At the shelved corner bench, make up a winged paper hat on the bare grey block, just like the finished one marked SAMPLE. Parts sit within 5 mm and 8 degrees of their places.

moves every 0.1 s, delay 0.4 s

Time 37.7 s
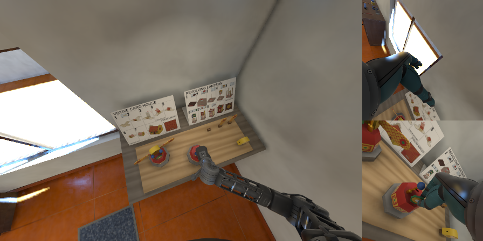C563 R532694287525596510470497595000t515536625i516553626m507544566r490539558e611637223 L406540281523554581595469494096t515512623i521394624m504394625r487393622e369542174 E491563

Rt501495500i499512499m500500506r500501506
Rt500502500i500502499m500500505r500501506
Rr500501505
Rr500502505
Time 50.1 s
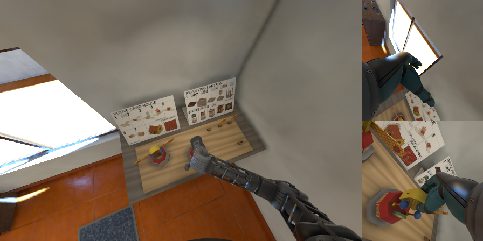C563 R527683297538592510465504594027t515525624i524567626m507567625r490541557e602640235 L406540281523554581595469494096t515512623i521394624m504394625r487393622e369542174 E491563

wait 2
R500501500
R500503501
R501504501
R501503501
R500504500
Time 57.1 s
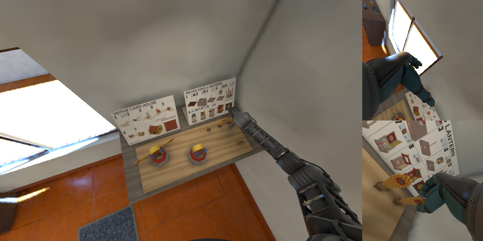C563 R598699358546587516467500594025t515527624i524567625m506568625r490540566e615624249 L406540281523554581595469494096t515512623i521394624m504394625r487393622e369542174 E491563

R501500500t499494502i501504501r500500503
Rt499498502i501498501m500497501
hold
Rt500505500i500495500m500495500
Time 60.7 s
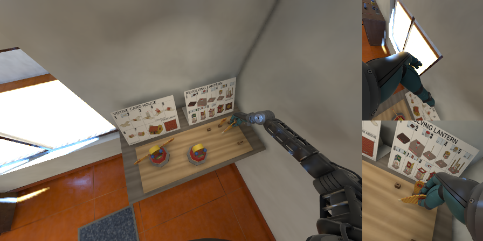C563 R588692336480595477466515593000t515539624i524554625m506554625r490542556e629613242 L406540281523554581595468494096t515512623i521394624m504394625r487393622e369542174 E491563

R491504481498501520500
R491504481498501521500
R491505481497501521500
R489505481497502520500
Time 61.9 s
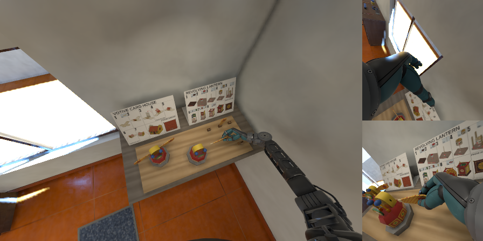C563 R567696312419550470465500594000t515539624i524554625m506554625r490542556e619631226 L406540281523554581595469494096t515512623i521394624m504394625r487393622e369542174 E491563

hold
Rr500499501
hold
hold
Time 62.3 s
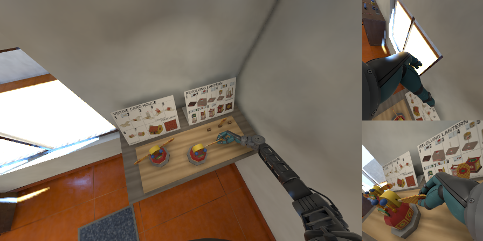C563 R562697310418549470465499594000t515539624i524554625m506554625r490542556e618632225 L406540281523554581595468494096t515512623i521394624m504394625r487393622e369542174 E491563

Rr500499500
hold
Rr500499500
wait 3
R497499500
R494498499501501500500
R494498499
R496499499
R498499501
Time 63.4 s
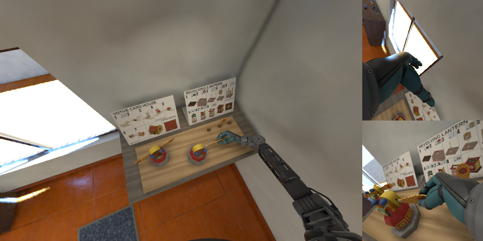C563 R562697310418549470465499594000t515539624i524554625m506554625r490540557e618632225 L406540281523554581595469494096t515512623i521394624m504394625r487393622e369542174 E491563

hold
hold
hold
hold
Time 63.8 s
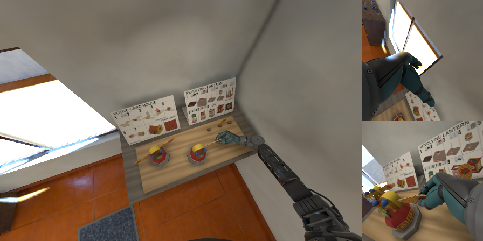C563 R560696310418549471466498594000t515539624i524554625m506554625r490540557e618632224 L406540281523554581595469494096t515512623i521394624m504394625r487393622e369542174 E491563

hold
R499499499501501499500
R498500499
R498501499500500500500
R498501500
R497500500
R496500499
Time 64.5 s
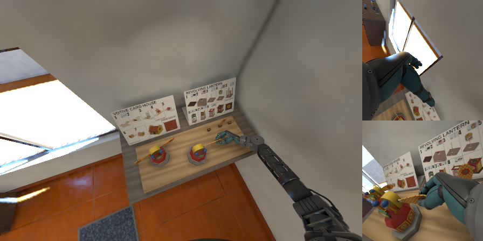C563 R559696309418550472466498594000t515539624i524554625m506554625r490540557e618632223 L406540281523554581595469494096t515512623i521394624m504394625r487393622e369542174 E491563

R496500499
R497500499
hold
hold
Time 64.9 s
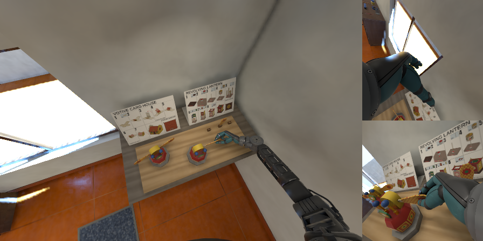C563 R558696309418550472466498594000t515539624i524554625m506554625r490540557e618632223 L406540281523554581595468494096t515512623i521394624m504394625r487393622e369542174 E491563

hold
hold
R496501497500501500500
R492501495
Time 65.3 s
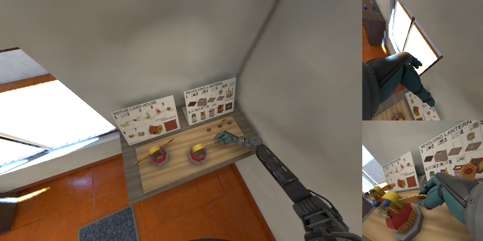C563 R557696309418550472466498594000t515539624i524554625m506554625r490540557e618632223 L406540281523554581595469494096t515512623i521394624m504394625r487393622e369542174 E491563

R490501494
R491500497
hold
R498500499
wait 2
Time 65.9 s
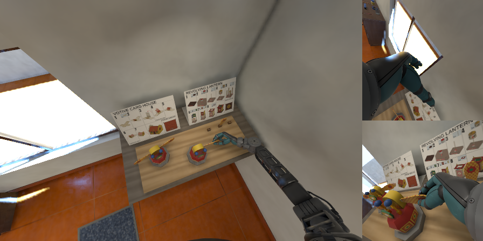C563 R554697307418550472467498594000t515539624i524554625m506554625r490540557e617633221 L406540281523554581595469494096t515512623i521394624m504394625r487393622e369542174 E491563

hold
Rt501505499i499497499m500498499r500499500
Rt499500500i500499500m500499500r500499500
Rt500498500i500502500m500502500r500501500
Rt500496500i500504500m500504500r500501500
Rt500493500i501509500m500509500r500500502
Ri500508500r500499505
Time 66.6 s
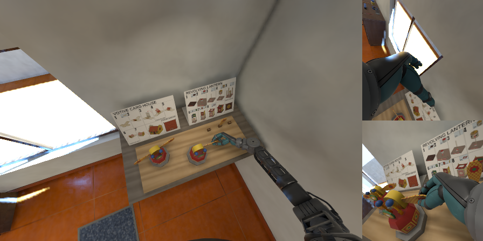C563 R553697307418550472467498594000t515538624i524554625m506554625r490540557e617633221 L406540281523554581595468494096t515512623i521394624m504394625r487393622e369542174 E491563

Rt500497500i500505500m500505500r500500507
Rt500499500m500501500r500500505
Rr500501504
hold
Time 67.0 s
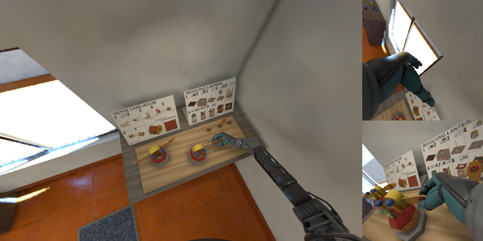C563 R553697307418550472467498594012t515533624i524560625m506560625r490540558e617633221 L406540281523554581595469494096t515512623i521394624m504394625r487393622e369542174 E491563

Rr500500502
Rr500500501
hold
R502494501t500499500i500501500m500502500
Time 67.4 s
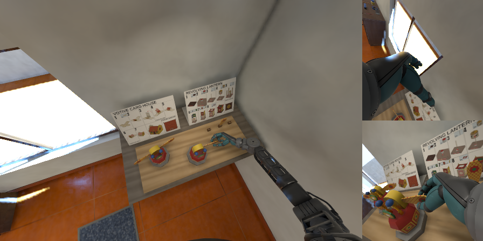C563 R553697307418550472467498594017t515531624i524563625m506563625r490540565e617633221 L406540281523554581595469494096t515512623i521394624m504394625r487393622e369542174 E491563

R505484502
R511471505
R516461509501500499500e523477500
R521462518501500497500
R525474530502500493500
R527486539503500490500
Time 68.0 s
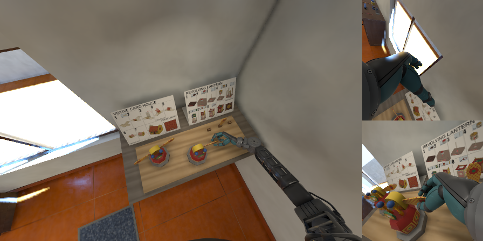C563 R555692307418550472467498594019t515530624i524564625m506564625r490540566e621630220 L406540281523554581595469494096t515512623i521394624m504394625r487393622e369542174 E491563

R528494543503500489500
R529497544503500488500
R528498545504500488500
R528499545504500487500
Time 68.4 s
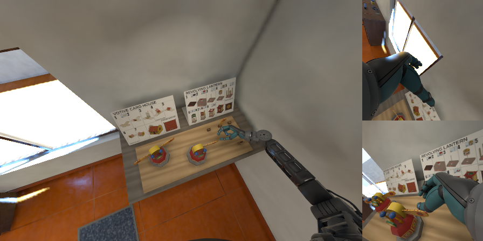C563 R564680317422556474467498594019t515530624i524564625m506565625r490540566e627622227 L406540281523554581595468494096t515512623i521394624m504394625r487393622e369542174 E491563

R528500544504500487500
R526506541503500488500
R522518536503500490500
R515524525502501493500
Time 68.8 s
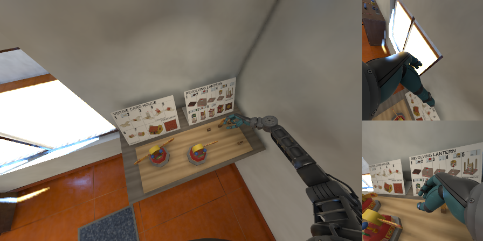C563 R576679336432570477467499594019t515530624i524564625m506565625r490540566e623620241 L406540281523554581595469494096t515512623i521394624m504394625r487393622e369542174 E491563

R508522512501501496500
R503516503501500498500
R501511501
R500506501
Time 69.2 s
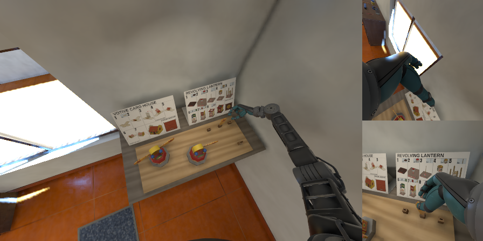C563 R587684352444580480466500594019t515530624i524564625m506565625r490540566e614620256 L406540281523554581595469494096t515512623i521394624m504394625r487393622e369542174 E491563

R500502500500500499500
hold
hold
hold
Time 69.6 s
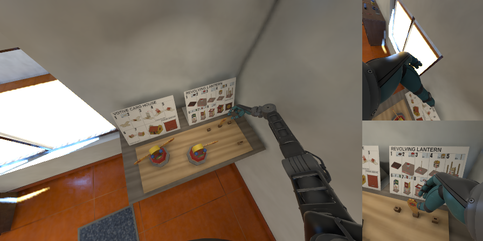C563 R588690354445582481467500594019t515530624i524564625m506565625r490540566e610620259 L406540281523554581595469494096t515512623i521394624m504394625r487393622e369542174 E491563

hold
R495508499
R488516497
R482525494
R482527493
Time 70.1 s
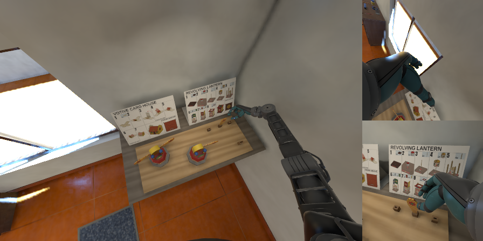C563 R588690354446582481466500594019t515530624i524564625m506565625r490540566e610620259 L406540281523554581595469494096t515512623i521394624m504394625r487393622e369542174 E491563

R484524494499500500500
R489517496
R495509499
hold
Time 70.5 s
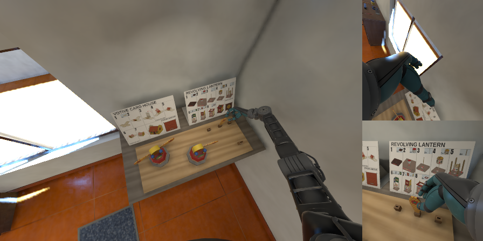C563 R583698352446582481466500594019t515530624i524564625m506565625r490540566e606624259 L406540281523554581595468494096t515512623i521394624m504394625r487393622e369542174 E491563

R500500500
hold
hold
Rt500505500i500495500m500495500
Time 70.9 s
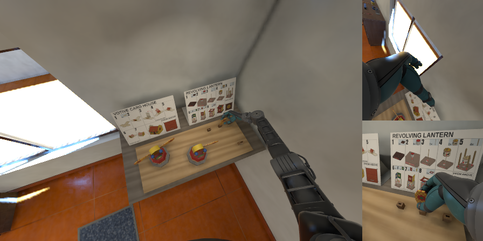C563 R579704351446582480466501594019t515530624i524564625m506565625r490540566e603625260 L406540281523554581595469494096t515512623i521394624m504394625r487393622e369542174 E491563

hold
Rt500505500i500495500m500495500
Rt500505500i500495500m500495500
Rt500504500i500495500m500495500
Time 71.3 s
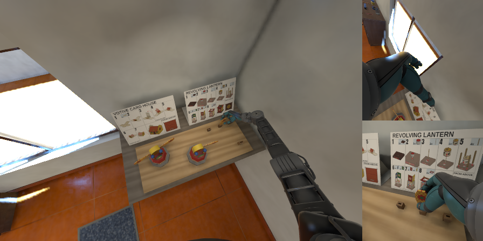C563 R579704351446582480467501594019t515530624i524564625m506564625r490540566e603625260 L406540281523554581595469494096t515512623i521394624m504394625r487393622e369542174 E491563

Rt500504500i500494500m500495500
Rt500505500i500494500m500495500
Rt500501500i499498500m500499500
Rt501506498i499498499m500498499r500500499
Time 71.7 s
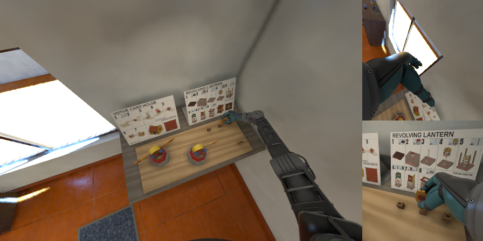C563 R579704351446582480467501594006t515536624i524557626m506558625r490540566e603625260 L406540281523554581595468494096t515512623i521394624m504394625r487393622e369542174 E491563

Rt501510496i498497498m500497498r500500497
Rt501513495i499495497m499495497
Rt501511496r500500497
Rt501511496i499493498m499493497r500500497
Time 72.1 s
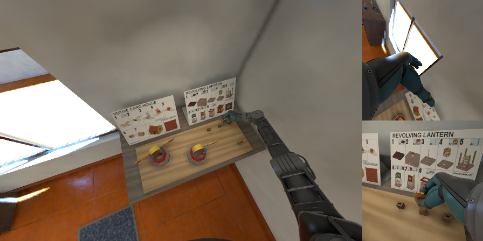C563 R579704351446582480467501594001t515537625i524553626m506555626r490540566e603625260 L406540281523554581595468494096t515512623i521394624m504394625r487393622e369542174 E491563

hold
Rm500494497r500500497
R500498500
R500490500t502512496r500501497e511497494
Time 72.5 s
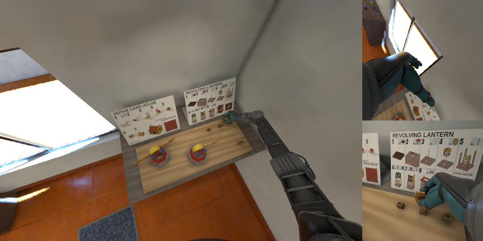C563 R579704351446582480467501594000t515539624i524554625m506555625r490540563e603625260 L406540281523554581595468494096t515512623i521394624m504394625r487393622e369542174 E491563

R501479501e520495489
R501465501e526492484
R497456498501499499500i498495498r500501498e531488481
R487459491503498494500
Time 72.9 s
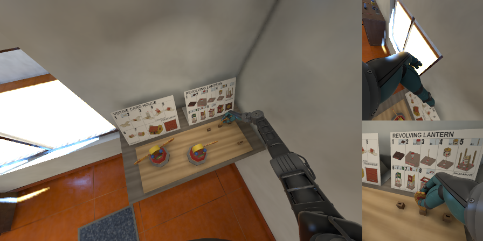C563 R579703351446582480467501594000t515539624i524553626m506554625r490540559e605625259 L406540281523554581595469494096t515512623i521394624m504394625r487393622e369542174 E491563

R476467483506497490500
R466476475507496487500
R461482472508495485500
R459485471509494484500
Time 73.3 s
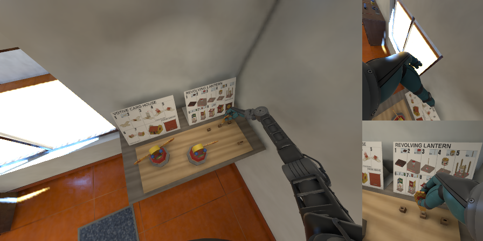C563 R579688350448583481466500594000t515539624i524553626m506554625r490542557e617620251 L406540281523554581595468494096t515512623i521394624m504394625r487393622e369542174 E491563

R458487470509494483500
R459488470508495483500
R459488471508495484500
R460488471509494484500
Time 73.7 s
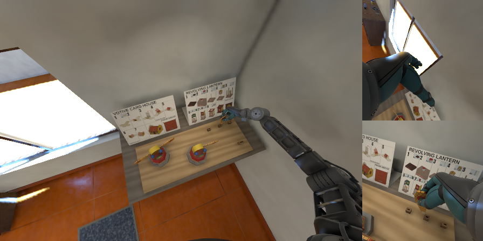C563 R566679340468594488460498592000t515539624i523553626m506554625r490542556e628612244 L406540281523554581595468494096t515512623i521394624m504394625r487393622e369542174 E491563

R460488470509494483500
R460489470509495482500
R460491471509496482500
R459494470509498482500
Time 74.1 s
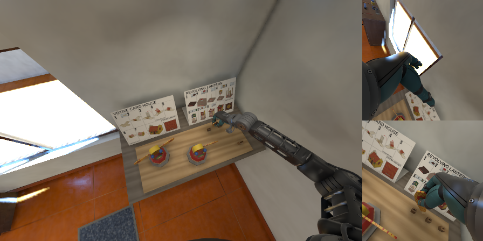C563 R549674328492600499453497588000t515539624i523553626m506554625r490542556e628614243 L406540281523554581595468494096t515512623i521394624m504394625r487393622e369542174 E491563

R459497469509499482500
R458502469508501482500
R458506469508502482500
R458510468508504482500
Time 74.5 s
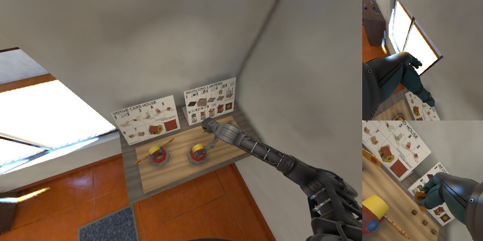C563 R534670316517598512446499584000t515539624i523553626m506554625r490542556e617624245 L406540281523554581595469494096t515512623i521394624m504394625r487393622e369542174 E491563

R459512468509506483500
R460515469509507483500e438519501
R461517470508507483500e436514499
R462519471508507484500e437510495
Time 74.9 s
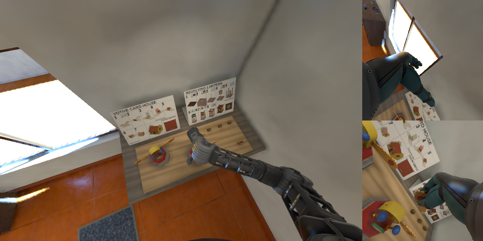C563 R517671303541588523448502585000t515539624i523553626m506554625r490542556e596637248 L406540281523554581595469494096t515512623i521394624m504394625r487393622e370541174 E491563

R463522472508507485500e438508486
R472529480507506487500e450507477
R484537489504504491500e466505478
R496538498t501511496i499494497m500495498r500501500
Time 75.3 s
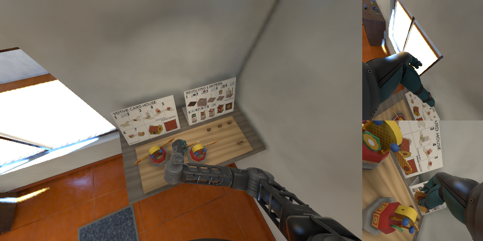C563 R502677290563572528458502591000t515539624i523553626m506554625r490542556e569644247 L406540281523554581595469494096t515512623i521394624m504394625r487393622e370541174 E491563

R501531503501500499500
R502519503
R501508501
hold
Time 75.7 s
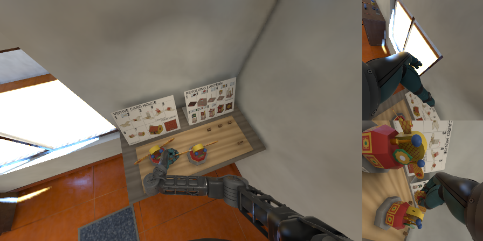C563 R492689283576558528465501594000t515539624i523553626m506554625r490542556e554646239 L406540281523554581595469494096t515512623i521394624m504394625r487393622e370542174 E491563

hold
Rr499498500
hold
hold
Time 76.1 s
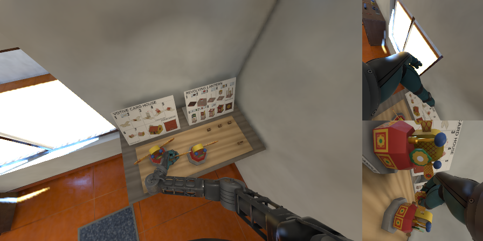C563 R493696284576558529465500594000t515539624i524553625m507554625r490543556e553646239 L406540281523554581595469494096t515512623i521394624m504394625r487393622e369542174 E491563

Rr500499501
hold
Rr501499501
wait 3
R501501500502500499500
R503502501505500499500
R503503501506499499500
R503502500505499499500
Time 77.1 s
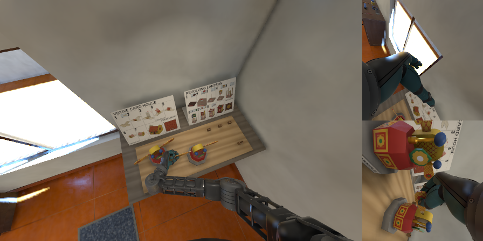C563 R493696284576558529465500594000t515539624i524553625m507554625r490540557e553646239 L406540281523554581595468494096t515512623i521394624m504394625r487393622e369542174 E491563

R502501500
R502501500502500500500
hold
hold
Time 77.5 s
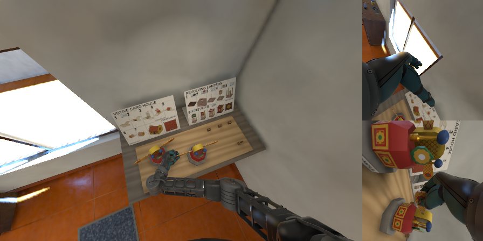C563 R494697285577555533464494593000t515539624i524553625m507554625r490540557e553646238 L406540281523554581595468494096t515512623i521394624m504394625r487393622e369542174 E491563

hold
hold
hold
R501500501
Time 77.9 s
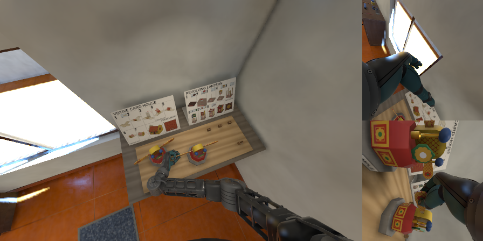C563 R495697285577554534464492593000t515539624i524553625m507554625r490540557e554646238 L406540281523554581595469494096t515512623i521394624m504394625r487393622e369542174 E491563

R502499501
R503499502
R502500502
R503500502
R504500501
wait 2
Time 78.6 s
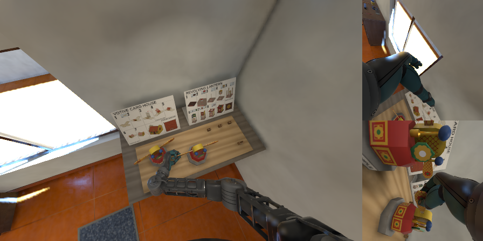C563 R495697285577554534464492593000t515539624i524553625m507554625r490540557e555646239 L406540281523554581595468494096t515512623i521394624m504394625r487393622e369542174 E491563

R500500500
hold
hold
R504500502
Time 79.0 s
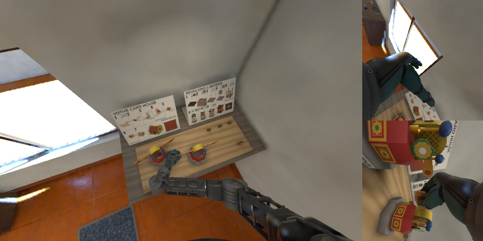C563 R496697286577554534464492593000t515539624i524553625m507554625r490540557e556647239 L406540281523554581595469494096t515512623i521394624m504394625r487393622e369542174 E491563

R508500504
R511500505
R509500504
R506500502
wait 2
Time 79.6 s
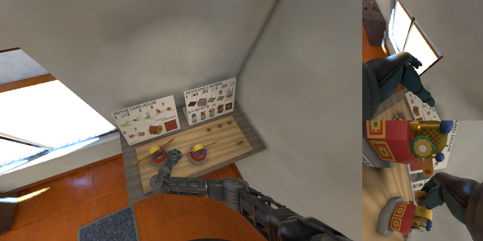C563 R499697287577554534464492593000t515539624i524553625m507554625r490540557e558647239 L406540281523554581595468494096t515512623i521394624m504394625r487393622e369542174 E491563

hold
hold
Rt500505498i499497499m500497499r500499500
Rt499500500i500499500m500499500r500500499
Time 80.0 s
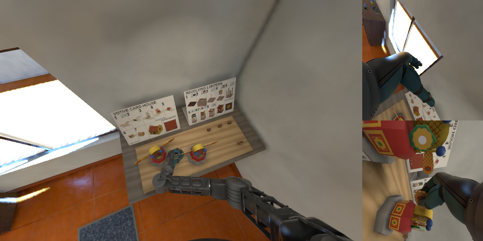C563 R501697287577554534464492593000t515539624i524553625m507554625r490540557e560647239 L406540281523554581595468494096t515512623i521394624m504394625r487393622e369542174 E491563

Rt500498500i500502500m500502500r500501500
Rt500496500i500504500m500504500r500501500
Rt500493500i501510500m500509499r500500503
Ri500508500r500499505
Rt500496500i500505500m499504500r500499506
Rr500500505
Rr500501504
hold
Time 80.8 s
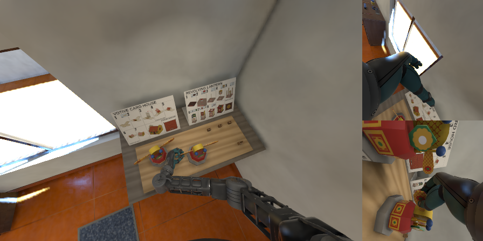C563 R501697287577554534464492593012t515533624i524560625m507560625r490540558e560647239 L406540281523554581595469494096t515512623i521394624m504394625r487393622e369542174 E491563

hold
R498491499r500500501
R496481497500501501500
R498470493499501504500e508502495
